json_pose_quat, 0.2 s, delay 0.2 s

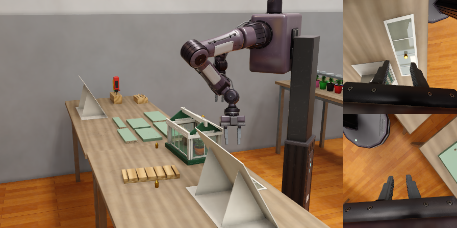R 415 -199 212, 0 0 -100, 97 24 0, 26. L 121 298 145, -17 26 -95, -84 -55 0, 44. Base. Camera -529 1904 732, 50 -83 -26, -86 -52 -1
{"right": {"position": [0.415, -0.199, 0.212], "rotation": [0.001, 0.616, 0.788, -0.001], "gripper": 0.026}, "left": {"position": [0.121, 0.298, 0.145], "rotation": [0.074, -0.869, 0.470, 0.136], "gripper": 0.044}, "base": [0.000, 0.000, 0.000]}

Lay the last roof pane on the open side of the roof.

{"left": {"position": [0.082, 0.327, 0.093], "rotation": [0.057, -0.921, 0.358, 0.146]}}
